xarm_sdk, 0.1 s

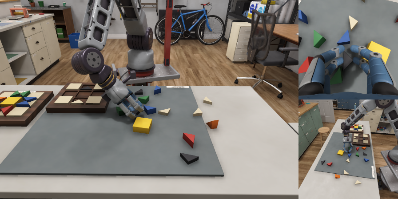R 794 -128 37, -2 59 -81, 100 3 0, 13, tips 18 -16 145, 18 13 144, -18 20 146, -18 -20 146. Camera 1404 -242 443, -83 22 -50, 26 97 0
arm.set_servo_cartesian([793.6, -128.0, 37.1, 179.9, -35.9, 91.8])
arm.set_gripper_position(86)
arm.move_thumb(18.4, -15.9, 145.2)
arm.move_index(18.4, 12.9, 144.2)
arm.move_middle(-18.4, 19.6, 146.0)
arm.move_ring(-18.4, -19.7, 146.1)

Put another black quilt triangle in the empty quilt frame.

arm.set_servo_cartesian([793.6, -128.0, 55.1, 179.8, -35.8, 91.8])
arm.set_gripper_position(84)
arm.move_thumb(18.4, -15.8, 145.2)
arm.move_index(18.4, 13.0, 144.2)
arm.move_middle(-18.4, 12.5, 144.2)
arm.move_ring(-18.4, -12.8, 144.4)
